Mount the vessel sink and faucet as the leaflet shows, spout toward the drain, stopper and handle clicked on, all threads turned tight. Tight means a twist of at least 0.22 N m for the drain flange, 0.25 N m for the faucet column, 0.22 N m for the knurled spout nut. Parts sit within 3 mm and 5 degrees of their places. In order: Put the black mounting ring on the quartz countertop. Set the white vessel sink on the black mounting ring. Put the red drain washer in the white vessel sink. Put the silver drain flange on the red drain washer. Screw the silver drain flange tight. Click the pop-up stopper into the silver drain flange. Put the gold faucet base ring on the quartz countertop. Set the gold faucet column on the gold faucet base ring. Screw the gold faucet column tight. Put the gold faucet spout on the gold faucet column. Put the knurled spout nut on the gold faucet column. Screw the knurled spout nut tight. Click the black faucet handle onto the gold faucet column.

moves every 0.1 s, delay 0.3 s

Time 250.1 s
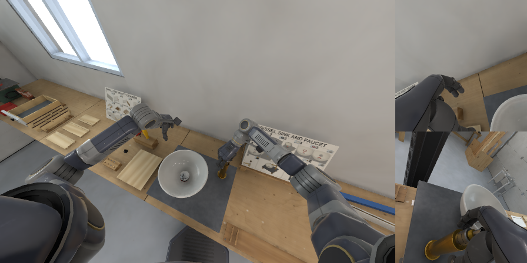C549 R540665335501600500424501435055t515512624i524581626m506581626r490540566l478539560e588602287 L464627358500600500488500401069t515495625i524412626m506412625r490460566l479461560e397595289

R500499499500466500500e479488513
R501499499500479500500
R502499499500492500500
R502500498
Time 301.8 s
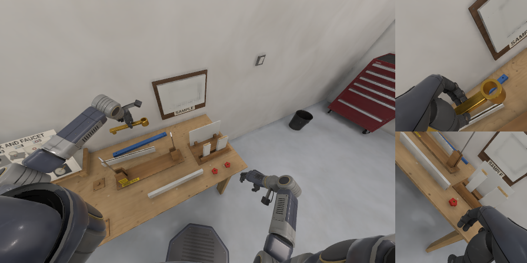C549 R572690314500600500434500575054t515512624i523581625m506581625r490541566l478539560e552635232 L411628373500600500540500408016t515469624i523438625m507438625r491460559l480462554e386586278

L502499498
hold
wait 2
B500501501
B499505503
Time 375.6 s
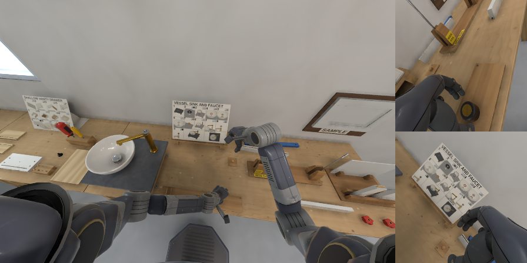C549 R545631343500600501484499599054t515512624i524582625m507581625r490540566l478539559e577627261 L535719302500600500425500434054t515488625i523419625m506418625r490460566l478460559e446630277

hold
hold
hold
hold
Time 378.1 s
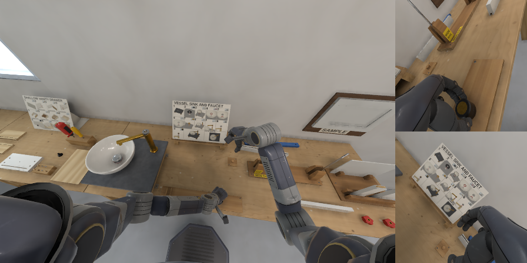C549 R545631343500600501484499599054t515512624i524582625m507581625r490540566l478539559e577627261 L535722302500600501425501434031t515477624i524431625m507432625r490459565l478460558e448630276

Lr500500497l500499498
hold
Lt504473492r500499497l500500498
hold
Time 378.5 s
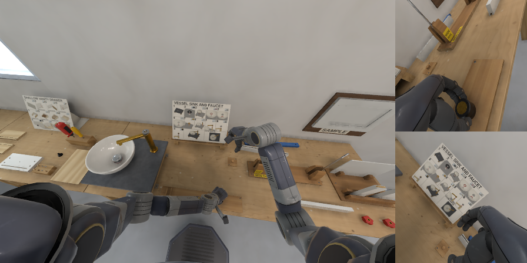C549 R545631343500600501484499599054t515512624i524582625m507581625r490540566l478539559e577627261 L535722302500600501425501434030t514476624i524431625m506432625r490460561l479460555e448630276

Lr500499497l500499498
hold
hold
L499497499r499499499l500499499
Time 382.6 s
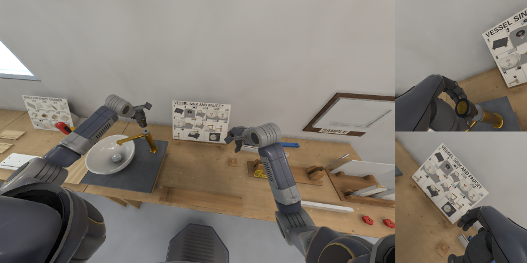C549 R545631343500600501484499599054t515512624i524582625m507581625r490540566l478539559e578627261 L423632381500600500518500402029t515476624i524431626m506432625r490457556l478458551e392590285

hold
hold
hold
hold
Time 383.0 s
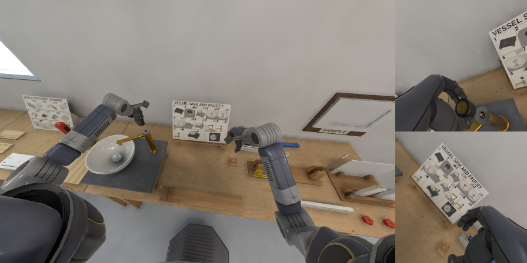C549 R545631343500600501484499599054t515512624i524582625m507581625r490540566l478539559e578627261 L420632383500600500520500402029t515476624i524431626m506432625r490457556l478458551e392590285

L503499498
hold
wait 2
L501505498
L501512497501500499500
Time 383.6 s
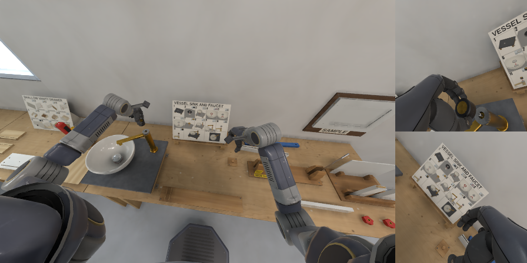C549 R545631343500600501484499599054t515512624i524582625m507581625r490540566l478539559e578627261 L421632383500600500520500402029t515476624i524431626m506432625r490457556l478458551e392590285

L502519497
L502522497501500499500
L501519497501500499500t503465487i497520493
L501513498
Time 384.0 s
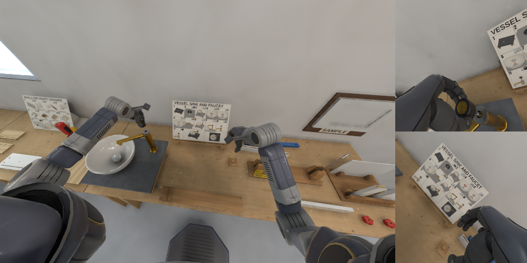C549 R545631343500600501484499599054t515512624i524582625m507581625r490540566l478539559e578627261 L421635382501600501520501402029t515476624i524431626m506432625r490457556l478458551e392592284

L501509499e501501501
L501508499
L500506498
L501505498
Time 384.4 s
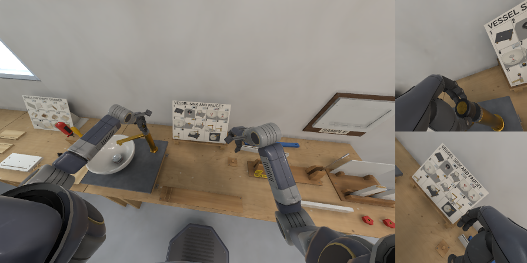C549 R545631343500600501484499599054t515512624i524582625m507581625r490540566l478539559e578627261 L421643382502600502520501402029t515476624i524432625m506432625r490457556l478458551e394596282

hold
hold
hold
L500501498t506457481i497524491m500520492
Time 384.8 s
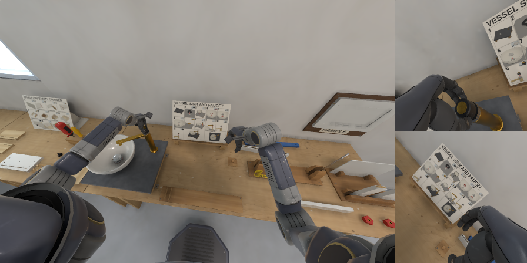C549 R545631343500600501484499599054t515512624i524582625m507581625r490540566l478539559e577627261 L421646382502600502520501402029t515476624i524431625m506432625r490457556l478458551e394597282

L500503498t506455479i497525490m499521491
L500505498i497526490
L500508498
L500512498
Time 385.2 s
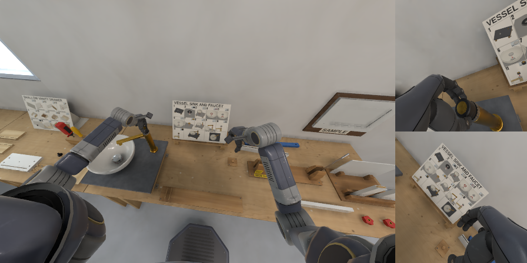C549 R545631343500600501484499599054t515512624i524582625m507581625r490540566l478539559e578627261 L421647382502600502520501402029t515476624i524431625m506432625r490457556l478458551e394597282

L500515498
L500517499t506455478i496524491m500521490
L500518498
hold
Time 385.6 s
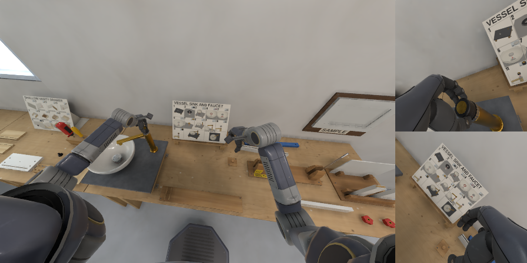C549 R545631343500600501484499599054t515512624i524582625m507581625r490540566l478539559e577627262 L421647383502600503520503402028t515475624i525432625m505432625r490457556l478458551e394598283

hold
L499514498
L499511498
L499506498
L499501498
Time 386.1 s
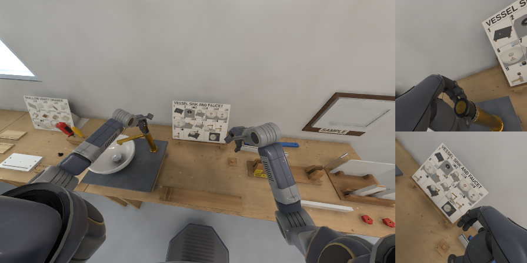C549 R545631344500600501484499599054t515512624i524582625m507581625r490540566l478539559e577627263 L421648384502600504520503402028t514475624i524432625m504432624r490457556l478458551e394599284

L499498498
L499496497
L499495497
hold
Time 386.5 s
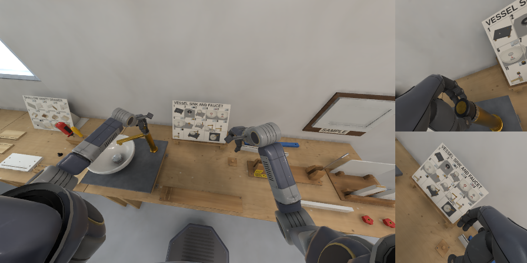C549 R545631344500600501484499599054t515512624i524582625m507581625r490540566l478539559e577627262 L421647383502600502520502402028t514476624i524432625m504433624r490457556l478458551e395598283

hold
Lt502475492i499512497m501511496
Lt500501500i500501500m500501500
L500496498t500502500i500499500m500499500
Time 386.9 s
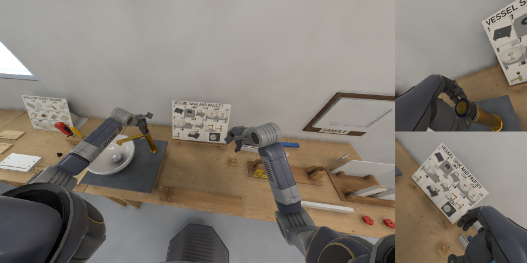C549 R545631343500600501484499599054t515512624i524582625m507581625r490540566l478539559e578627261 L421647382502600502520501402029t515475624i524431625m504432624r490457556l478458551e395598281

Lt500503500i499498500m499498500
Lt500503499i499497499m499497499
Lt500508500i499493500m500492500r500501502l500501501
Lt500510500i500488499m501489500r500502506l501502504
Lt500507500i500491500m502493500r500502506l500501503
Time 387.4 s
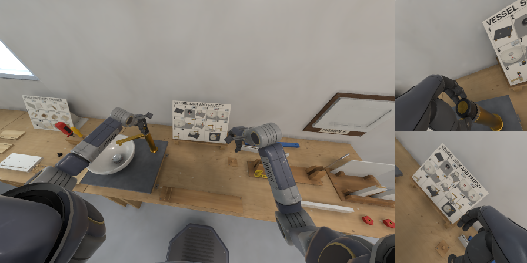C549 R545631343500600501484499599054t515512624i524582625m507581625r490540566l478539559e578627261 L421646382502600502520501402034t515478624i524428626m504430625r490457556l478458551e395598281

Lt500503500i500498500m502497500r500502504l501502505
Lr500500504l500500503
Lt500499500r500500504l500500502
Li500501500l500500502
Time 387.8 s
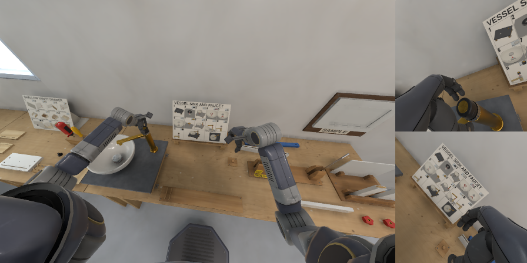C549 R545631343500600501484499599054t515512624i524582625m507581625r490540566l478539559e578627261 L421646382502600502520501402053t515487624i524417625m505420625r490459561l478459554e395598282

Lr500500502
hold
hold
Ll501501501
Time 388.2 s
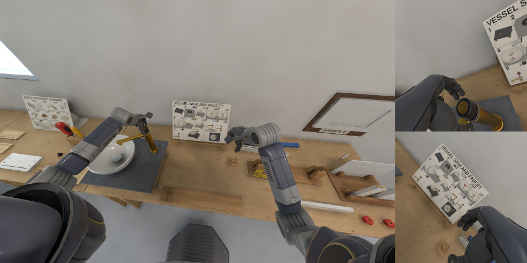C549 R545631343500600501484499599054t515512624i524582625m507581625r490540566l478539559e578627261 L421646382502600502520501402052t515487624i523419625m506420625r490460565l478460558e395598282

L501497499
L501494498e498494502
L500488495
L499483491
L498480482
L496479470
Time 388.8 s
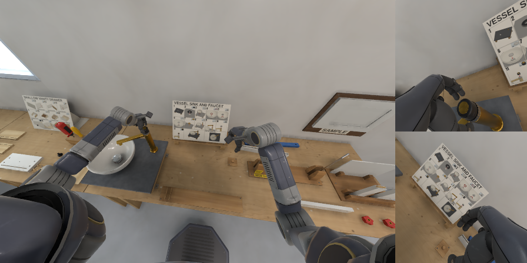C549 R545631343500600501484499599054t515512624i524582625m507581625r490540566l478539559e578627261 L421645382502600502520501402052t515487624i523419625m506420625r490460566l479461559e394597282

L495481460e487500470
L495484453e487501463
L494485449e489502458
L494486448e492502456
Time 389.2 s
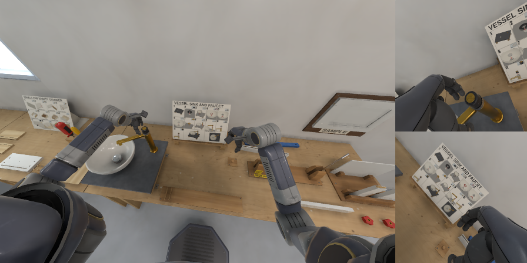C549 R545632343500600500484500599054t515512624i524582625m507581625r490540566l478539559e577627261 L420638374502600502520502402052t515487624i523419625m506420625r490460566l479461559e390596276

L494486451e495500458
L495488456e498499461
L497491466
L498494477
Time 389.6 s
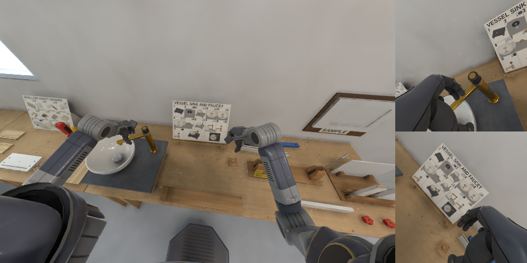C549 R545631343500600501484499599054t515512624i524582625m507581625r490540566l478539559e578627261 L417631354502600503520502402052t515487624i523419625m506420625r490460566l479461559e386597257

L499496487
hold
hold
hold
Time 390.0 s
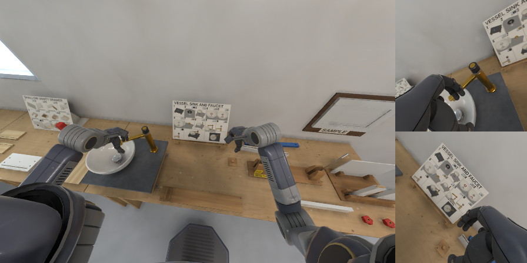C549 R545631343500600501484499599054t515512624i524582625m507581625r490540566l478539559e578627262 L415627338502600502520502402052t515487624i523419625m506420625r490460566l479461559e386597243

hold
L501499498
hold
hold
hold
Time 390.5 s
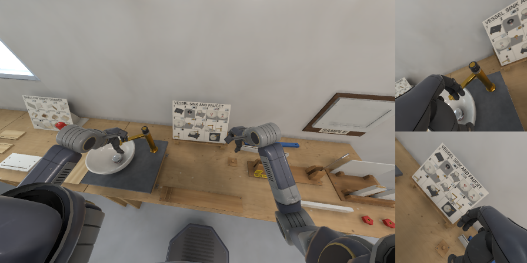C549 R545631343500600501484499599054t515512624i524582625m507581625r490540566l478539559e578627261 L415626338502600502520501402052t515487624i523419625m506420625r490460566l479461559e386597242

hold
hold
hold
hold
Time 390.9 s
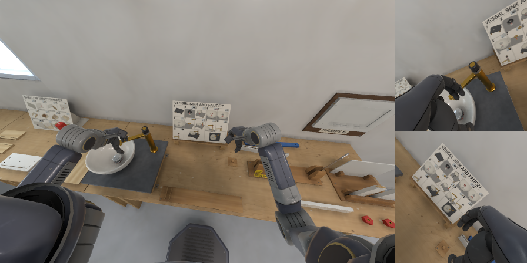C549 R545631343500600501484499599054t515512624i524582625m507581625r490540566l478539559e578627262 L415626338502600502520501402052t515487624i523419625m506420625r490460566l479461559e386597242

hold
hold
hold
hold
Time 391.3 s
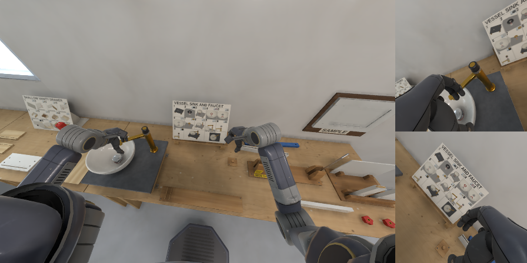C549 R545631343500600501484499599054t515512624i524582625m507581625r490540566l478539559e578627261 L415626338502600502520501402052t515487624i523419625m506420625r490460566l479461559e386597242

done
